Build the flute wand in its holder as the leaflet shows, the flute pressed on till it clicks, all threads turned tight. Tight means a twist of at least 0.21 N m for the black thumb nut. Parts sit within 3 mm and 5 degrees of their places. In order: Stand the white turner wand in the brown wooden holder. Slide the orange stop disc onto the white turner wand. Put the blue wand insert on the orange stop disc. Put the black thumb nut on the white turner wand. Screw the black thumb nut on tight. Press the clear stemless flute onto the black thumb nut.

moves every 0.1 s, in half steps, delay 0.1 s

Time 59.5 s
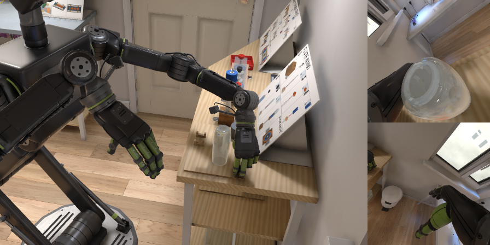C535 R477627397500600501591501459096t515488623i521606624m504606625r487607622l472604602e400609362 L550697467501600500501500600021t514473624i525439626m506435625r490460564l479461557e501648544

Lr500500497
Lt503483495i498511496m499508497r500500497l500500498
Lt503482495r500500497l500500498
R499490502e500492500 L499490502l500499498e500492497
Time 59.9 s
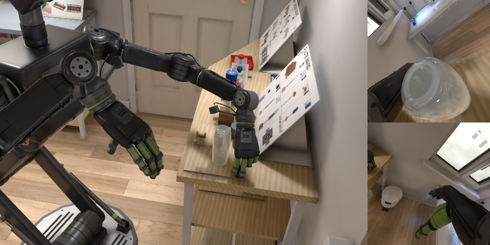C535 R477627397500600501591500459096t515488623i521606624m504606625r487607622l472604602e400609362 L550697467501600500501500600021t514474624i524439626m506435625r490460560l479461554e501648544

R499474502e500476500 L497474500r500499498e500478497
R499458502e503464500 L497458500e500464497
R497448503e504456501 L499446502e500454497
R499444502e504450501 L499442502r499499499l500499499e503450497
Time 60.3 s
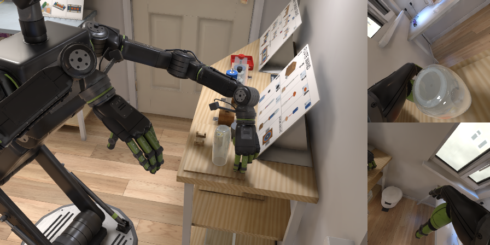C535 R477623397500600501591500459096t515488623i521606624m504606625r487607622l472604602e401605362 L550692467501600500501500600021t515474624i524439626m506435625r491459558l479460552e501644545

R499450502e502454501 L499450502e501454496
R497454500e502456501 L499454502e501456496
R496456502e500458500 L499456502r500499499l500499499e501458496
R497456503e502460501 L499456502e501458496
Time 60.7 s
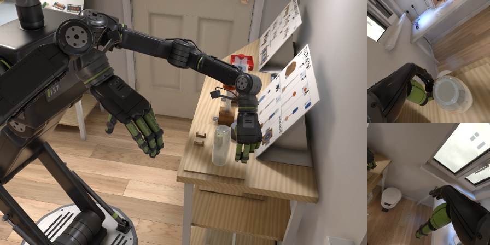C535 R477611397500600501591500459096t515488623i521606624m504606625r487607622l472604602e401592362 L550680467501600500501500600021t515474624i524439626m506435625r490459557l479459551e501632545

R497460503e503462500 L496460502e500460497
R499468502e498464499 L497466500e499462494
R499480502e498476499 L499480502e498476493
R497494500
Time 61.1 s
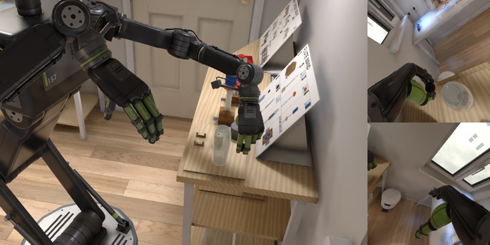C535 R477603398500600501591500459096t515488623i521606624m504606625r487607622l472604602e400585362 L550673467501600500501500600021t515474624i524439626m506435625r490458556l478458550e501624544

hold
hold
hold
L499472502
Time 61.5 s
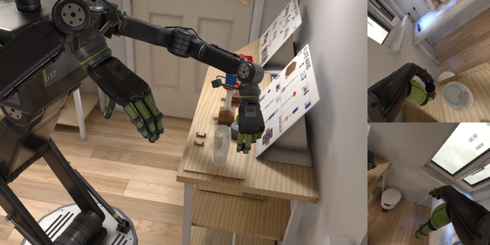C535 R477603397500600501591501459096t515488623i521606624m504606625r487607622l472604602e400585362 L550673467501600500501500600021t515474624i524439626m506435625r490458556l478458550e501624544

L499448504500496500500
L498436519500478500500
L495440537500460500500
L495454550500448500500t504481494i498511496r500499500
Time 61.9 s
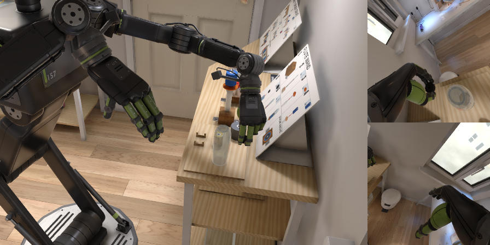C535 R477603397500600501591501459096t515488623i521606624m504606625r487607622l472604602e400585362 L550665468501600500494500600021t515474624i524439626m506435625r490458556l478458550e501621548

L495468553499442502500t504478494i498513496m500509497
L497478554499440502500t504476492i497514495m500510496e485482563
L498480553500440500500t503475492
L497478552502440501500
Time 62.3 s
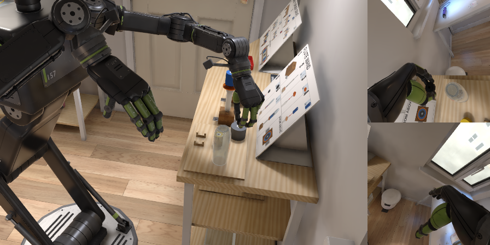C535 R477603398500600501591500459096t515488623i521606624m504606625r487607622l472604602e400585362 L550657481501600500450501586021t516473624i525439626m506436625r490457556l478458550e497616567

L497478552500440503500t503476492i497515495
L498478553500438500500
L497478554500438500500
L495478553500438500500
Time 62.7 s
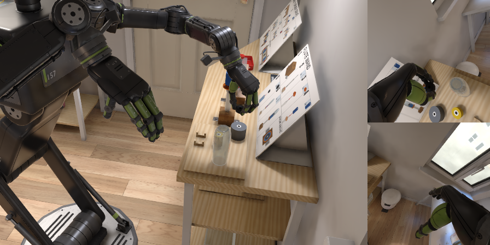C535 R477603398500600501591501459096t515488623i521606624m504606625r487607622l472604602e400585362 L549653492501600500417500556021t516473624i524438626m506436625r490457556l478458550e494614574

L497478552500440500500
L497478552502440501500
L497478552502440501500
L498478553502438501500e504488498
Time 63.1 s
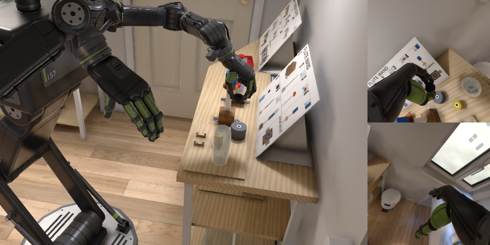C535 R477603398500600501591501459096t515488623i521606624m504606625r487607622l472604602e400585362 L549648503500600500401500514021t516473624i524438626m506436625r490457556l478458550e493613576

L497480554502440501500e504486498
L495480553502440501500
L495478553502440501500
L497478552502440501500
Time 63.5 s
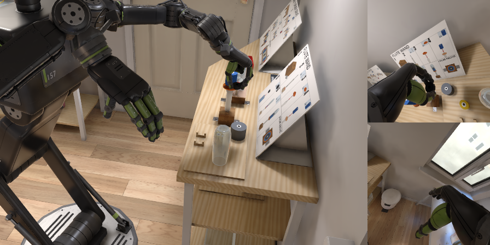C535 R477603398500600501591501459096t515488623i521606624m504606625r487607622l472604602e400585362 L549645514500600500403500474021t516473624i524438626m506436625r490457556l478458550e494611576

L497480552500440500500t502476492
L497480552500438500500e508486491
L497478552502440501500e507456498
L497478552502440501500e506426502
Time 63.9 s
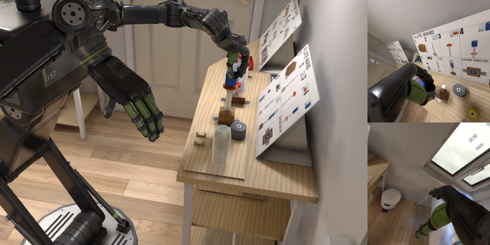C535 R477603398500600501591501459096t515488623i521606624m504606625r487607622l472604602e400585362 L548640526501600500428500430021t515473624i524439626m506436625r490457556l478458550e495606575

Re502498501 L497478554502440501500e502414501
L497478554502440501500e497422500
L495482550500444500500e498432493
L498504534500460500500e499456492
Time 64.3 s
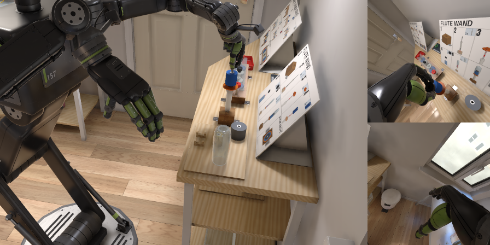C535 R477603398500600501591500459096t515488623i521606624m504606625r487607622l472604602e400585362 L548636538500600500465500406021t515473624i524439626m506436625r490457556l478458550e495590575

L498524519500478500500t502479494i498513495m500508497e501484493
L496520507t501482495i498512496m500507497
Lt501483495
hold
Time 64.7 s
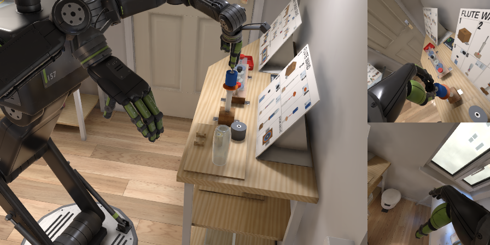C535 R477603398500600501591501459096t515488623i521606624m504606625r487607622l472604602e400585362 L548640541500600500480500402021t514473624i525439626m506435625r490457556l478458550e494588575

Lt503482495i498511496
hold
hold
hold
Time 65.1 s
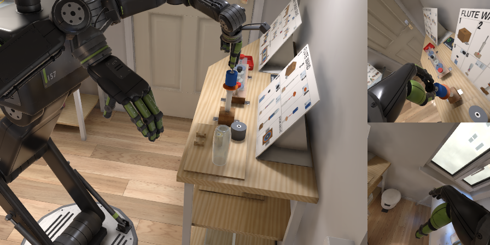C535 R477603398500600501591500459096t515488623i521606624m504606625r487607622l472604602e400585362 L548640541500600500479500402021t514474624i525439626m506436625r490457556l478458550e494588575

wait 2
L498498499
L498500499501498498500
L498502499501498496500e502490494
L499502502501500496500e500486497
L500500500501500496500e500490497
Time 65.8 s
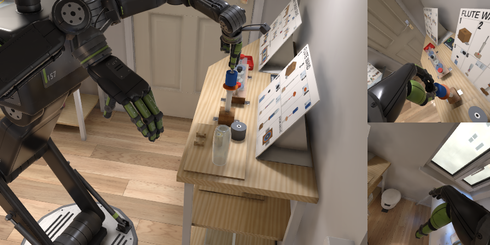C535 R477603398500600501591501459096t515488623i521606624m504606625r487607622l472604602e400585362 L548640541502600500480501402021t514474624i525439626m506436625r490457556l478458550e494586575

L497504500e501494496
L497506500e501494496
L497508500e501494496
L497508500e501494496
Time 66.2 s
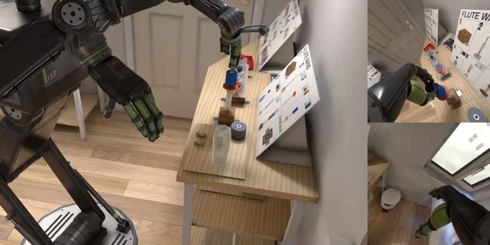C535 R477603398500600501591501459096t515488623i521606624m504606625r487607622l472604602e400585362 L548642541503600501480501402021t514474624i525439626m506436625r490457556l478458550e494585575

L497508500
L497508500
L497508500
L499504502t504482495i497511496m500507498
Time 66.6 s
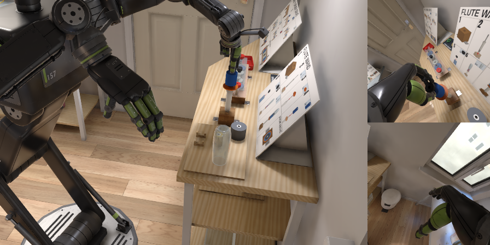C535 R477603398500600501591500459096t515488623i521606624m504606625r487607622l472604602e400585362 L548644541503600501480501402021t514474624i525439626m506436625r490457556l478458550e494585574

hold
L497498500t504478494i497513496m500508497
hold
hold
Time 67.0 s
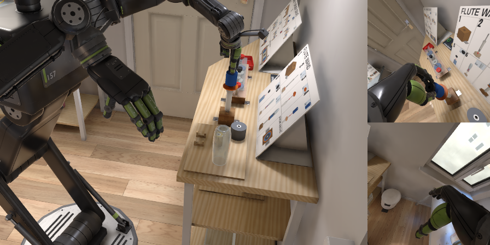C535 R477603398500600501591500459096t515488623i521606624m504606625r487607622l472604602e400585362 L548644541503600501480501402021t515473624i525439626m506436625r490457556l478458550e494585574

hold
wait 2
L497498500499530502500
L498498499498562506500
L497496500499590504500t503477493i497514495m500509497
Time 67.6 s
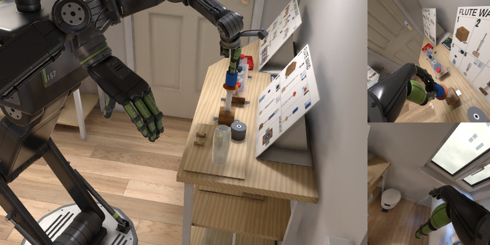C535 R477603397500600501591501459096t515488623i521606624m504606625r487607622l472604602e400585362 L548644541502600500472501404021t516473625i525439626m506436625r490457556l478458550e493585576

L496496499499610502500e444516581
L494496498498618499500i497515494
L494496498498618499500t502475492m500509496
L496496499498610499500
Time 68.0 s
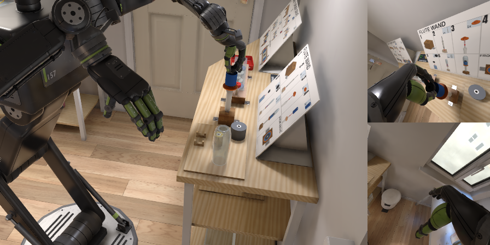C535 R477603398500600501591500459096t515488623i521606624m504606625r487607622l472604602e400585362 L548644541500600499414500449021t516474625i525439626m506436625r490457556l478458550e483589591

L496496499500602497500
L496496499500594497500
L497496500498586499500
L497496500497582500500
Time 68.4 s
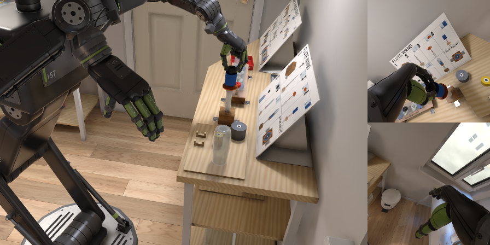C535 R477603398500600501591500459096t515488623i521606624m504606625r487607622l472604602e400585362 L547644541501600501403500523021t516474625i525439626m506436625r490457556l478458550e471595602

L496496502497580500500
L496496502498580499500
L497496500498580499500e524488481
L497496500501584498500
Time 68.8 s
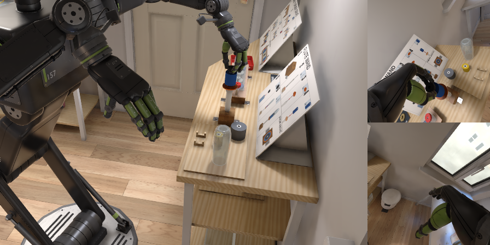C535 R477603398500600501591501459096t515488623i521606624m504606625r487607622l472604602e400585362 L547644541500600499438501579021t516474625i525439626m506436625r490457556l478458550e472595602

L499494502501590498500
L497496500500596500500e562500447
L497496500500606500500
L496498502500614500500t501475492
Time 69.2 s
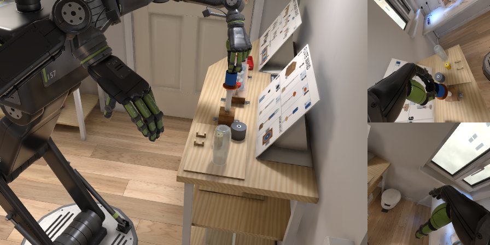C535 R477603398500600501591500459096t515488623i521606624m504606625r487607622l472604602e400585362 L547644542501600500492500600021t516474625i525439626m506436625r490457556l478458550e480594595

L497498500498606499500
L497498500500586500500e554494415
L497498500503552500500
hold
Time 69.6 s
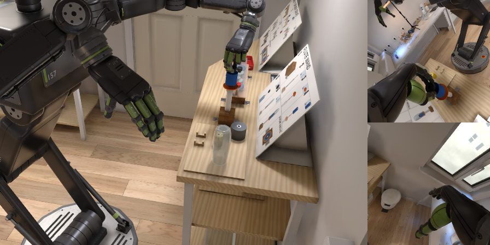C535 R477603398500600501591501459096t515488623i521606624m504606625r487607622l472604602e400585362 L547645542500600498561501579021t515474625i525439626m506436625r490457556l478458550e494594578

L496498502
hold
hold
hold
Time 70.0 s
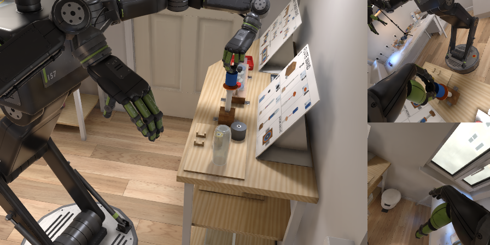C535 R477603398500600501591500459096t515488623i521606624m504606625r487607622l472604602e400585362 L547645542501600499568500573021t515473625i525439626m506436625r490457556l478458550e495594575

hold
Lt501487497i498507498m500505499
L497498500500498500500t500499500i500501500m500501500
Lt500502500i500498500m500498500
L497498500500492500500t500504500i500496500m500496500
